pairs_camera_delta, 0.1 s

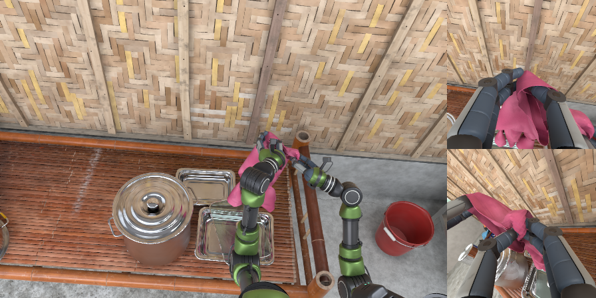R 262 32 1468, -58 -57 58, 72 -2 70, 0, tips 0 -2 144, 12 2 147, -12 3 148. L 157 -44 1427, -6 -65 76, 100 1 8, 0, tips 0 5 146, 12 -5 147, -12 -3 148. Camera 1783, 7 -59 -80

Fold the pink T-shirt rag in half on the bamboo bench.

R: position x=-5 y=+8 z=+3 rotation rx=+2.1 ry=+0.5 rz=-0.8 thumb thumb_x=+0 thumb_y=+26 thumb_z=-17 index index_x=+0 index_y=-24 index_z=-15 middle middle_x=+0 middle_y=-24 middle_z=-15 | L: position x=+0 y=+0 z=-1 thumb thumb_x=+0 thumb_y=-30 thumb_z=-20 index index_x=+0 index_y=+25 index_z=-14 middle middle_x=+0 middle_y=+26 middle_z=-15
